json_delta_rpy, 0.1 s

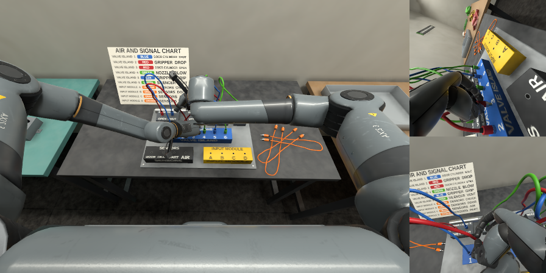R 573 108 226, -2 65 -76, 86 -37 -34, 0, tips 18 36 108, 24 52 110, 6 45 63, -14 43 56. L 543 60 98, 55 5 -84, -21 98 -7, 5, tips 16 -36 123, 24 -58 125, 6 -58 125, -13 -52 121. Base. Head 0 57. Camera 120 1 716, 54 0 -84, 0 -100 0

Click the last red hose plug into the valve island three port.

{"right": {"position": {"x": -0.2, "y": 0.7, "z": -0.2}}, "left": {"grip": 0.00}}
